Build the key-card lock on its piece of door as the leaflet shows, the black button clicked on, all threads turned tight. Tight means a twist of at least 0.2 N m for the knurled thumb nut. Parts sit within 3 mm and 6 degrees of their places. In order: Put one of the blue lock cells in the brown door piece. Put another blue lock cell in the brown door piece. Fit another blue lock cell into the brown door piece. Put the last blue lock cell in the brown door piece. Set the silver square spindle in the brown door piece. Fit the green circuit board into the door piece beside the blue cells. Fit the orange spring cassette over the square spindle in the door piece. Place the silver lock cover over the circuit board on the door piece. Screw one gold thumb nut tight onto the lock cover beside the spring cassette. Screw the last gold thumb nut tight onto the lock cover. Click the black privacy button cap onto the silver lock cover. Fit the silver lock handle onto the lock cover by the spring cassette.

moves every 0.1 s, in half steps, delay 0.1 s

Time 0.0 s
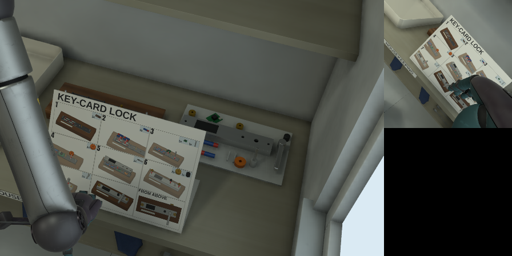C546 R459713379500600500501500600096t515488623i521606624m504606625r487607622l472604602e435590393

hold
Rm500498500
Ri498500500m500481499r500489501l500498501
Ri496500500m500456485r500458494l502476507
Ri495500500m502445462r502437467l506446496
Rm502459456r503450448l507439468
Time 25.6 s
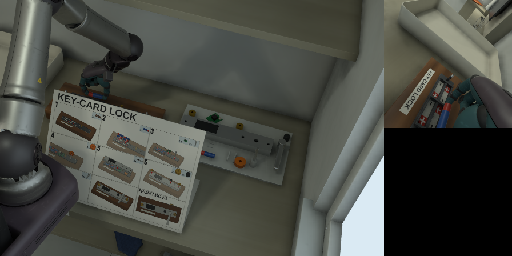C546 R446759530500600500403500526029t515516624i515576625m506545563r490543556l478542551e428645485

R498512492
R498514495502502501500
R500512496
R499510497
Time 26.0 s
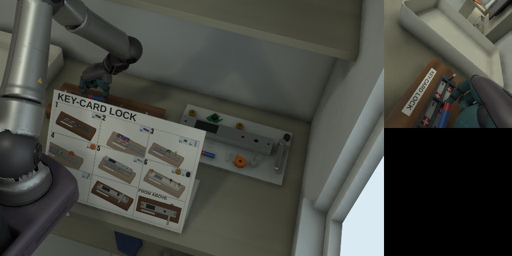C546 R445761529500600500404500527029t515516624i515576625m506545563r490543556l478542551e429646485

R499508497
hold
hold
hold
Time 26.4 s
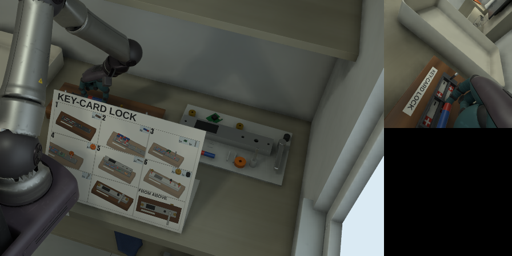C546 R445763529500600500404500527029t515516624i515576625m506545563r490543556l478542551e429646486

hold
Rt501506499i501494499
Rt500499500i500499500
Rt500498500i500502500
Rt500496500i500504500
Ri500504500
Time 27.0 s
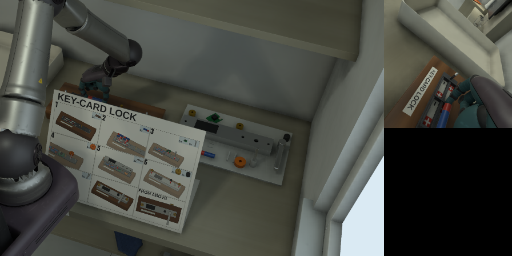C546 R445763529500600500404500527032t515514624i515577625m506545563r490543556l478542551e429646486

hold
Ri500502500m500499505r500500503l500499501
Rm500498507r500497506l501498505
R502484496m500499508r500499504l500499504
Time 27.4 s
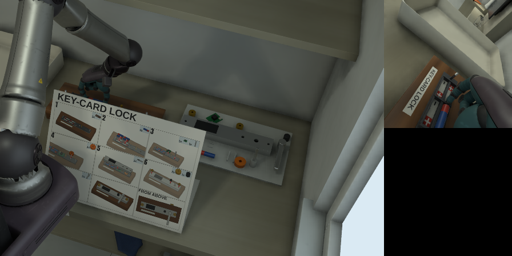C546 R445763529500600500404500527036t515511624i515581625m506544565r490543558l478541551e429646486

R502460496t500501500m500500506r500498505l500499503
R512442495500512500500m500501504r500499505l501498503
R529438488500534500500m500500503r500498503l501498503
R550452484500558500500r500500502
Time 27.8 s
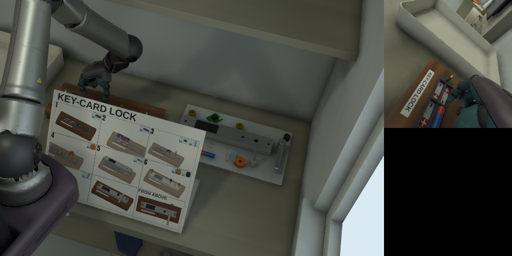C546 R446758529500600500404500530036t515512624i515581625m506544573r490540564l479539557e428644484

R564470478499574502500m500500501l500500502
R570486476499582502500
R572498475500586500500r500500501l500501501
R572504475500586500500l500501501
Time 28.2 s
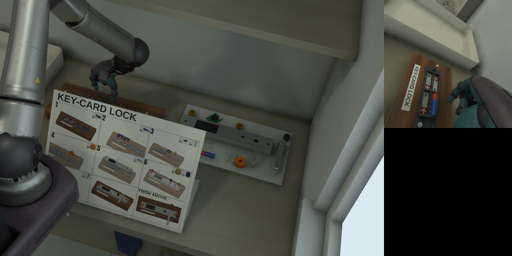C546 R455753526499600500422500563035t515512624i515581625m506543574r490540566l479538559e430637479

R572506475500588500500e503484486
R575506475500586500500
R574506476501588498500
R574506476499586497500
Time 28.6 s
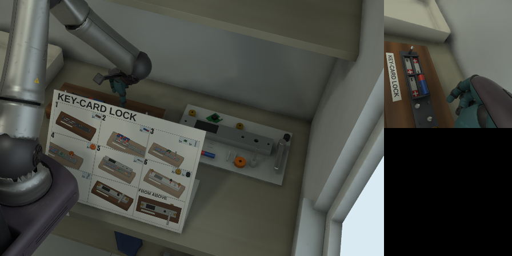C546 R466754523499600500459500591035t515512624i515581625m506543574r490540566l478539560e431634477

R572506475498586499500
R572506475498586499500
R572508475500586500500
R572508475501588498500e485504506
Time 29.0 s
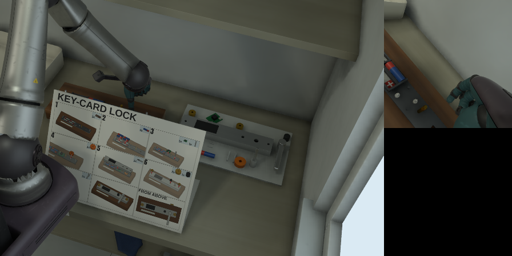C546 R478755520499600500504500600035t515512624i515581625m506543574r490540566l478539560e431633475

R572508475501588498500e481508510
R572506475499586497500e480510512
R572506475498586499500e484512512
R572506475500586500500e491514513
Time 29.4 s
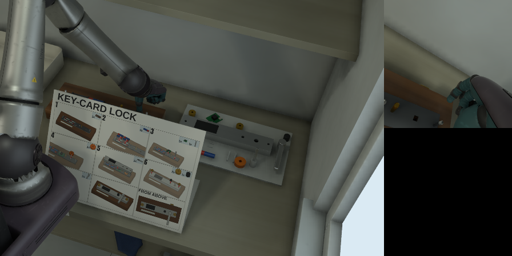C546 R489757516500600500549500587035t515512624i515581625m506543574r490540566l478539560e429634476

R572508475500586500500
R572508475501586498500
R571506477499586497500
R572506475499588497500
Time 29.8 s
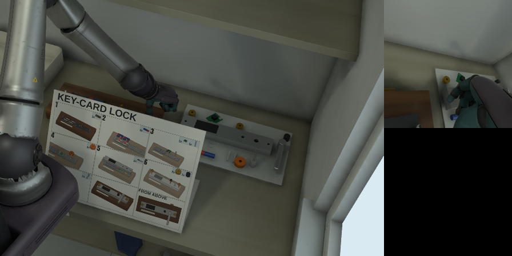C546 R500758513499600500583500556035t515512624i515581625m506543574r490540566l478539560e429635478

R571506477500588500500
R571510477500586500500
R572512475500586500500
R567518477498580499500
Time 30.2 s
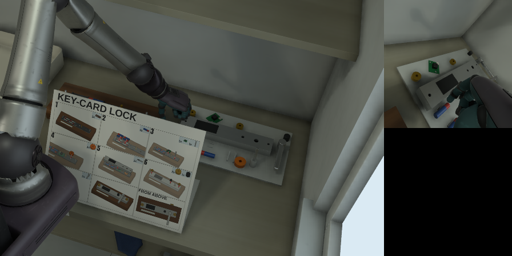C546 R511759510500600500599500512035t515512624i515581625m506543574r490540566l478539560e434638479

R559528479498572499500
R543536484500554500500
R526544489500534500500
R513538493e520536518
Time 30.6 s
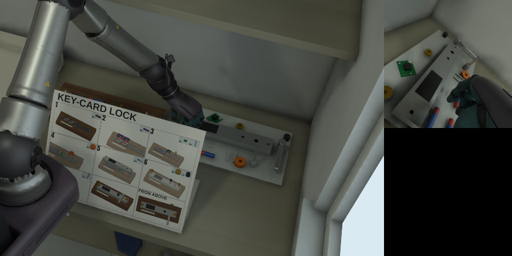C546 R520764507500600500597500475035t515512624i515581625m506543574r490540566l478539560e440645483

R505526496
hold
hold
hold
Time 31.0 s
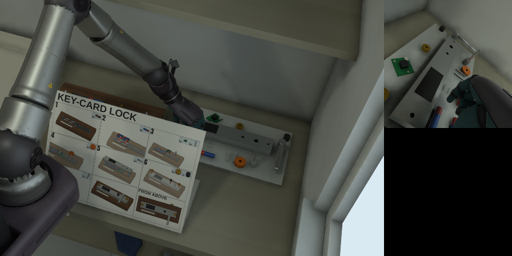C546 R521768507500600500596500471035t515512624i515581625m506543574r490540566l478539560e443649485

hold
R501504498t500498500i500502500
R501512498
R499522497
R499530497500502500500
R499530497
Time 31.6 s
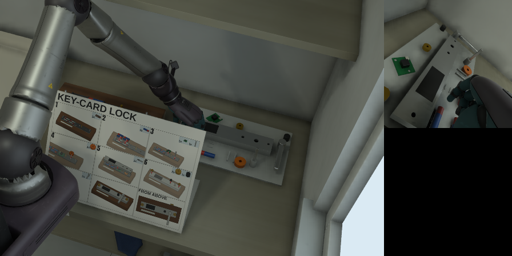C546 R521769507500600500596500471038t515510624i515583625m506543574r490540566l478539560e443650486

R500528500
R501522498
R501516498
R499510497
